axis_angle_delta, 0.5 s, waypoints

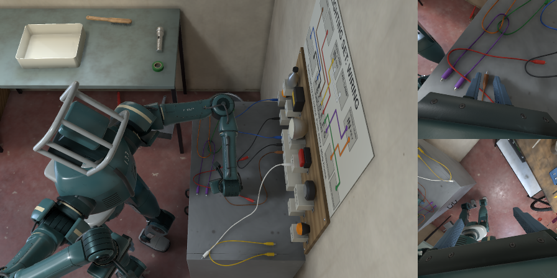R 322 -252 1339, 0 0 -100, 0 -100 0, 110. L 362 276 941, -40 39 -83, 70 71 -1, 28. Base. Camera 671 -365 2421, -26 46 -85, 88 47 -1

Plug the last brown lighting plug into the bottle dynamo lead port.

right position: 0.0 0.0 0.0
left position: 0.0 0.0 -2.3; rotation: 0.04 -0.19 0.98 0.5
base: 0.0 0.0 0.0
